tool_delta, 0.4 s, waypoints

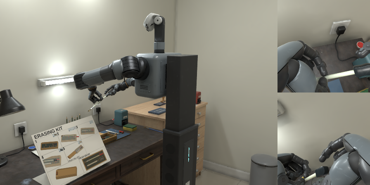R -230 400 2053, -63 53 -56, -60 13 79, 25, tips 17 17 124, 26 75 125, 6 43 74, -13 40 67. L -284 450 2006, 63 74 22, 71 -43 -56, 0, tips 17 -36 107, 24 -52 109, 6 -44 69, -13 -41 61. Base. Camera 696, 0 19 98, 100 0 0

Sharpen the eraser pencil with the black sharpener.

R500501502499501446501t500500500i500500500m500500500r500500500 L500500500500500500500t502491496i499510493m500500498r500499499 B500500500
